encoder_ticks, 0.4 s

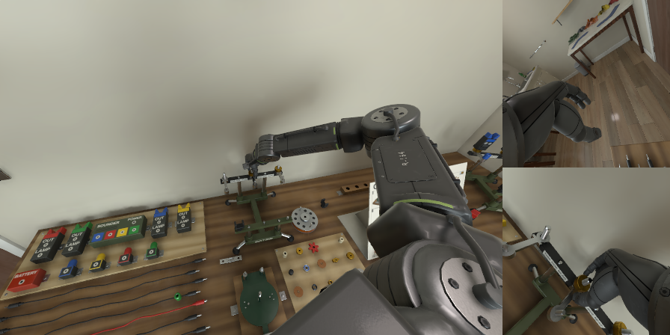R joints 96 57 -122 96 54 -41 66, 580 -312 1020, -2 -1 -100, 100 -7 -2, 21, tips 12 16 104, 13 63 106, 6 36 60, -8 35 51, -18 33 48. L joints 109 71 -127 61 67 -74 91, 468 685 1110, -1 0 -100, 8 -100 0, 44, tips 12 -11 105, 20 -67 105, 6 -68 105, -8 -34 55, -18 -33 50. Torso joints 867. Base. Head -30 43. Camera 125 -42 1542, 63 -37 -68, -51 -86 0
3143,2692,658,3135,2660,1582,2793,21,12,16,104,13,63,106,6,36,60,-8,35,51,-18,33,48,3286,2852,598,2740,2809,1208,3084,44,12,-11,105,20,-67,105,6,-68,105,-8,-34,55,-18,-33,50,867,0,0,2048,1702,2538

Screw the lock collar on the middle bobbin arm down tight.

3041,2716,796,2967,3314,1660,1702,21,13,16,104,13,63,106,6,37,62,-8,34,55,-18,33,49,3286,2851,597,2741,2809,1209,3085,44,12,-11,105,20,-67,105,6,-68,105,-8,-34,55,-18,-33,50,867,0,0,2048,1703,2538
